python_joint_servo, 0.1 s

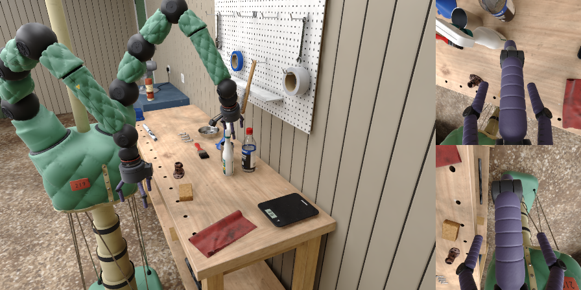R joints -40 43 25 99 -33 27 30, 364 147 222, 2 4 -100, 66 -75 -1, 102. L joints 61 9 7 119 -63 39 116, 144 619 312, -33 28 -90, 80 58 -11, 74. Torso joints 493. Camera 1256 78 832, -83 35 -43, 40 92 -3
right.servo_j([-0.706, 0.758, 0.443, 1.725, -0.578, 0.472, 0.526])
right.gripper.move(0.102)
left.servo_j([1.061, 0.158, 0.128, 2.070, -1.093, 0.688, 2.023])
left.gripper.move(0.074)
torso.move(0.493)

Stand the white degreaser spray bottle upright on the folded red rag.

right.servo_j([-0.678, 0.692, 0.477, 1.796, -0.625, 0.454, 0.552])
left.servo_j([1.137, 0.153, 0.154, 2.055, -1.138, 0.703, 2.188])
